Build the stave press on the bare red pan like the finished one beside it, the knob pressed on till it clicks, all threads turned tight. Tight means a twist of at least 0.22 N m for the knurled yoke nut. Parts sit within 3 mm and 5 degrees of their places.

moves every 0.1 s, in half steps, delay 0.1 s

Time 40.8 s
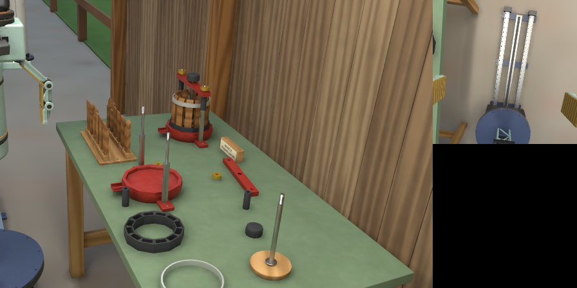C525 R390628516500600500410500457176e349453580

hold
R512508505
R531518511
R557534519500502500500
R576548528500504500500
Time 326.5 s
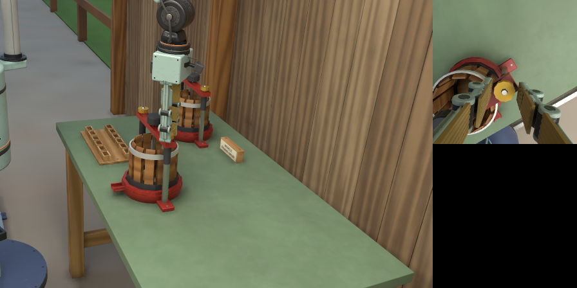C525 R482653589500600500482500402043e419471607

R500500500500418500500
R500500500500420498500
R500500500500420500500
R498500500500418500500
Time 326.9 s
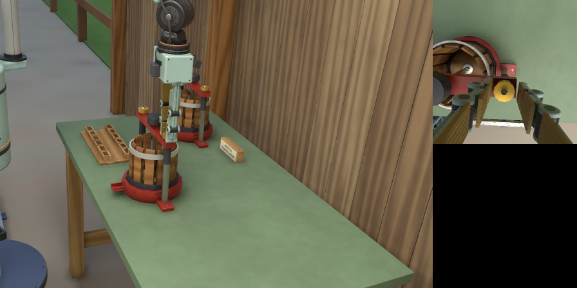C525 R482653589500600500542500409043e419470607

R500500500500418500500
R500500500500420500500
R500500500500420500500
R500500500500420500500
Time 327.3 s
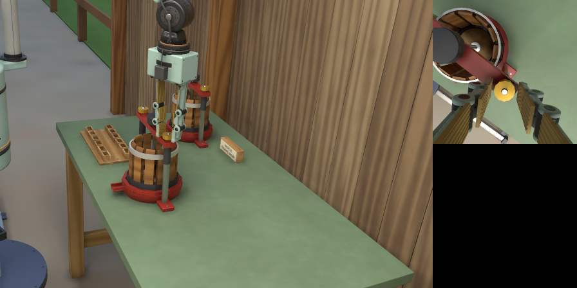C525 R482653589500600500591500458043e419470607

R500500500500418500500
R500500500500418500500
R500500500500420500500
R500500500500420500500
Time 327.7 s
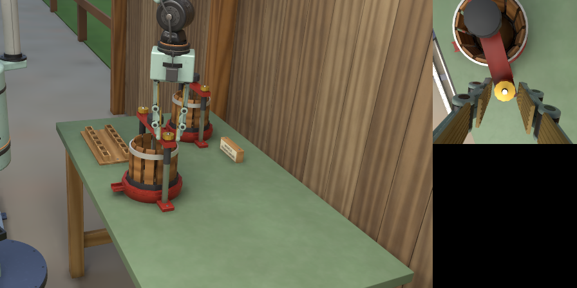C525 R482653589500600500599500511043e419470607

R500500500500418500500
R500500500500418500500
R500500500500420500500
R500500500500424500460
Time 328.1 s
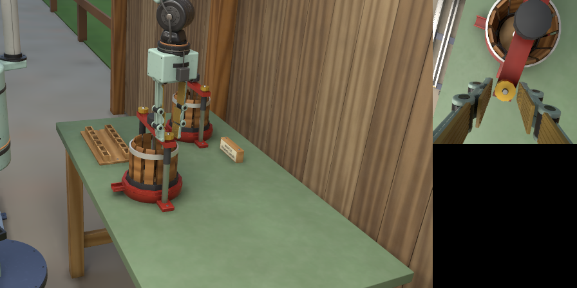C525 R482653589500600500570500572043e419470607

R500500500500446500460
R500500500500470500460
R500500500500488500460
R500500500500498500467
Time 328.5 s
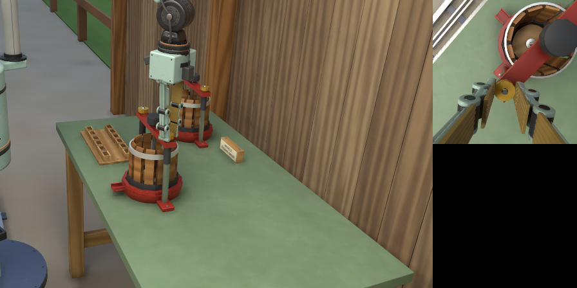C525 R482653589500600500547500588032e419470608

hold
hold
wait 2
R500500498500534500500
R500500498500568500500
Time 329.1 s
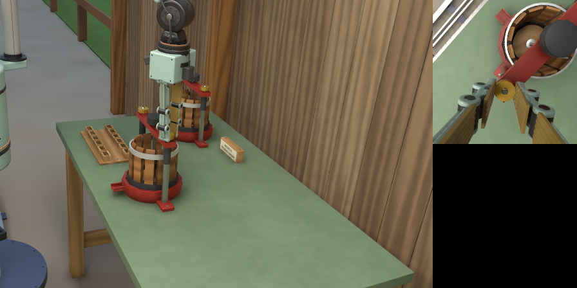C525 R482653589500600500550500587032e419470608

R500500500500582500500
R500500500500582500500
R500500500500582500500
R500500500500582500500
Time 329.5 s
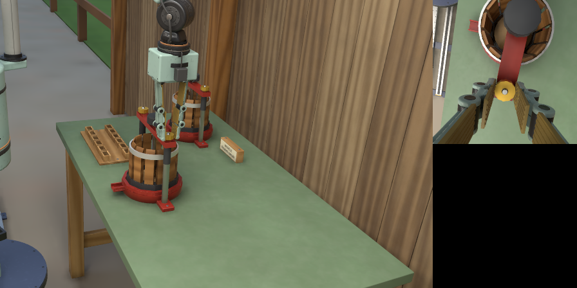C525 R482653589500600500591500542032e419471607

R500500500500582500500
R500500500500582500500
R500500500500582500500
R500500500500582500500
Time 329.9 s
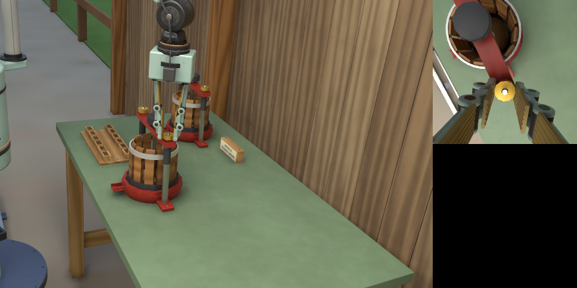C525 R482653589500600500598500481032e419471607

R500500500500582500500
R500500500500580500500
R500500500500580500500
R502500500500582500500
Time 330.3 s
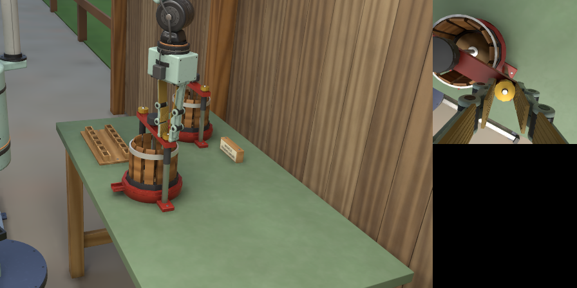C525 R482653589500600500569500428032e419471607

R502500500500582500500
R502500498500582500500
R502500498500582500500
R502500498500582500500
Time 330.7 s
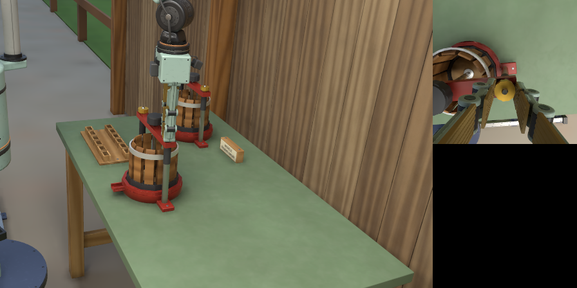C525 R482653589500600500507500400032e419470607

R502500500500582500500
R502500498500582500500
R502500498500582500500
R502500498500580500500
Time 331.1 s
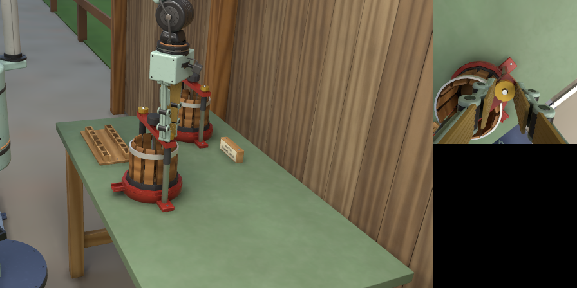C525 R482653589500600500447500415032e419470607

R502500498500580500500
R502500498500582500500
R502500498500582500500
R500500498500582500500
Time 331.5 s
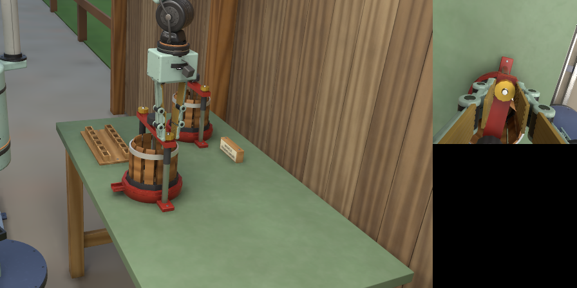C525 R482653589500600500411500454032e419470607

R500500500500584500500
R500500500500570500510
R500502500500544500509
R500500500500504500500
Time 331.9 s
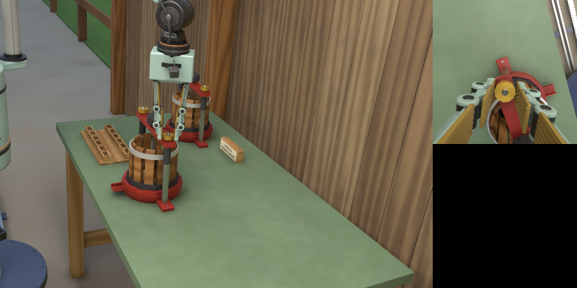C525 R482653589500600500400500509044e419471607

R500500500500456500500
R500500500500426500500
R500500500500418500500
R500500500498418500500
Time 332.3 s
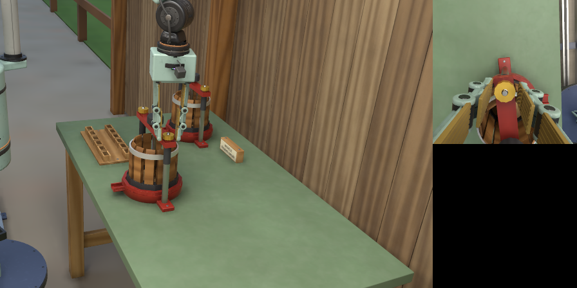C525 R482653589500600500404500472043e419471607

R500500500498420500500
R500500500500420500500
R500500500500420500500
R500500500500426500460
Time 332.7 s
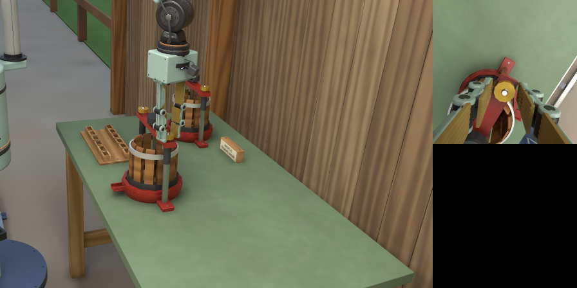C525 R482653589500600500438500422043e419471607

R500500500500448500460
R500500500500480500460
R500500500500526500462
R500500500500564500500
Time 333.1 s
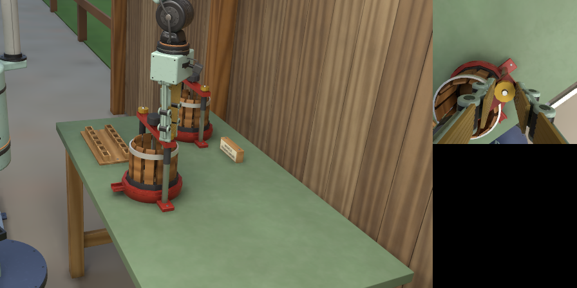C525 R482653589500600500462500407033e419470607

R500500498500580500500
R500500500500582500500
R500500500500582500500
R500500500502582500500
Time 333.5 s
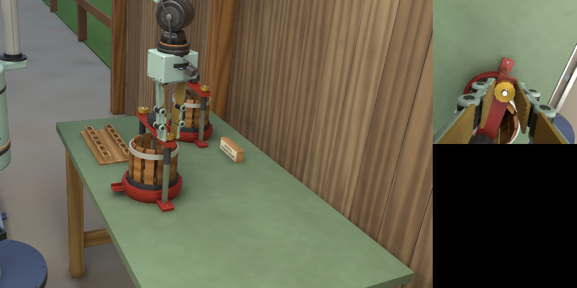C525 R482653589500600500418500443033e419471608

R500500500502582500500
R500500500500576500500
R500500500500554500500
R500500500500528498500
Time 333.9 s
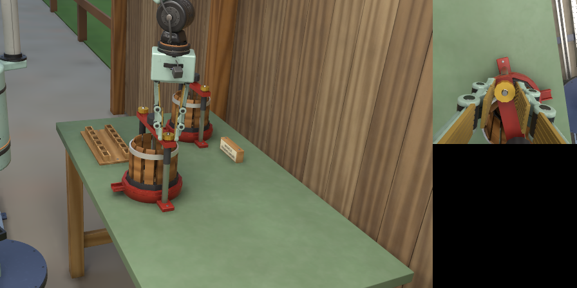C525 R482653589499600500400499496033e419471607

R500500500500512498500
hold
hold
R500500502500534502500
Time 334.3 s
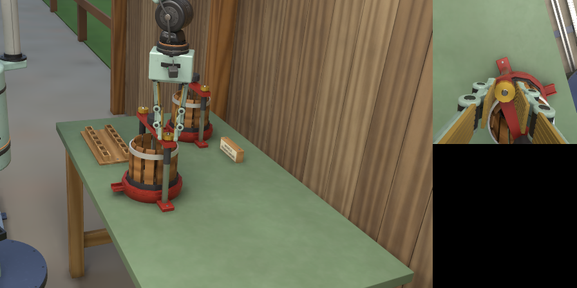C525 R482653589501600500400501504032e418470607

R500500502500566502500
R500500502500564500500
R500500500500538498500
R500500500500518500500
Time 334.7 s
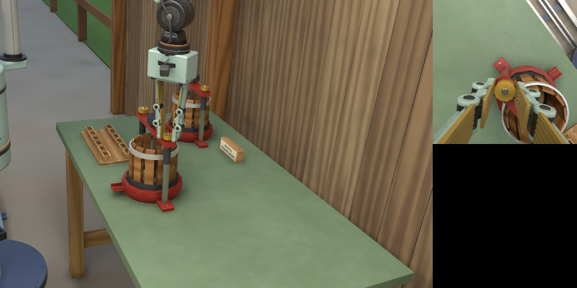C525 R482653589500600500409500542033e419470608

hold
hold
R498500500502500500515
hold
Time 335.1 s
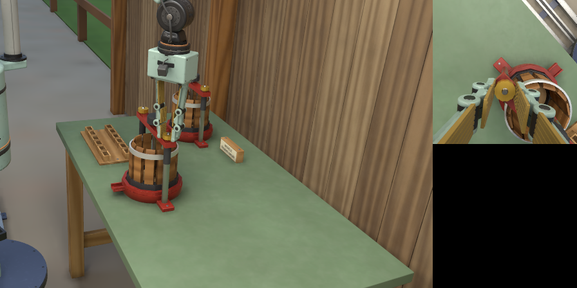C525 R482653589500600500410500544033e419471608

R498500500500500500500
R500500500
hold
R500484500
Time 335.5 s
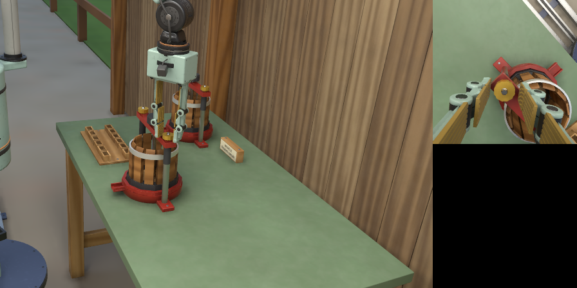C525 R482653589500600500410500544048e419471607

R500462500
R500432500
R498412500500500500532
R488402503
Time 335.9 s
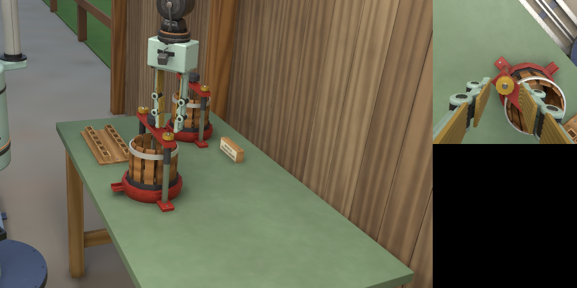C525 R482643589500600500410500544048e414466609

R477402506
R465408511
R453414514
R455432512
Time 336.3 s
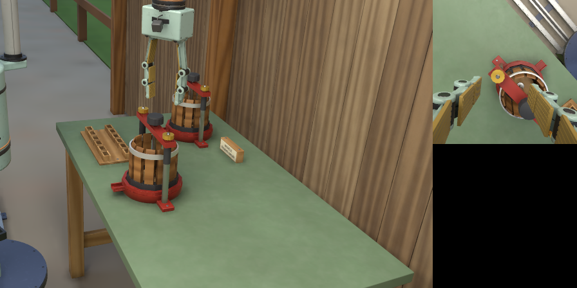C525 R475620591501600500410501544080e394451615

R467450509
R481476507
R492490503
hold
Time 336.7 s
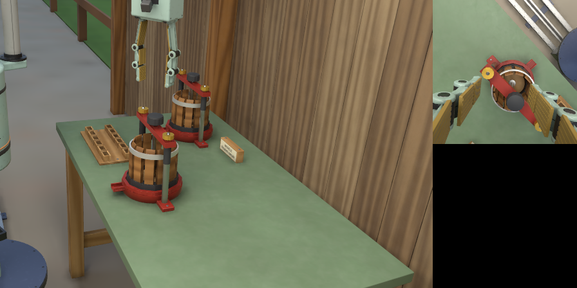C525 R470613593501600500410501544080e387447617

hold
hold
hold
hold
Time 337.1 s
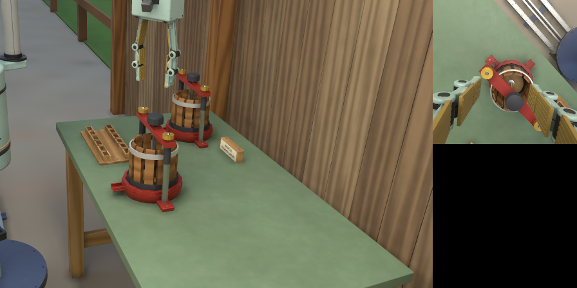C525 R470613593500600500410500544080e387447616

hold
hold
hold
hold
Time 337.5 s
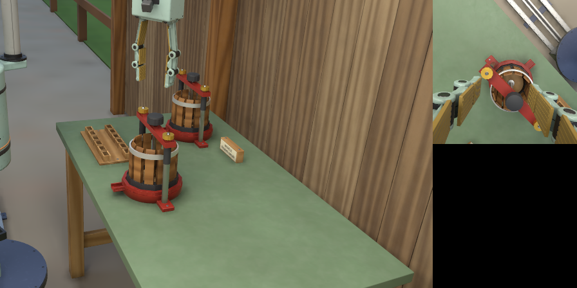C525 R470613593500600500410500544080e387447616

hold
hold
hold
hold
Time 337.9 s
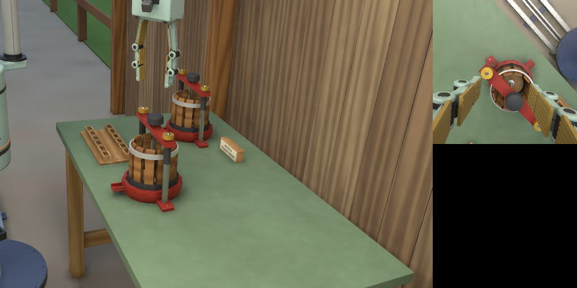C525 R470613593500600500410500544080e387447616

done
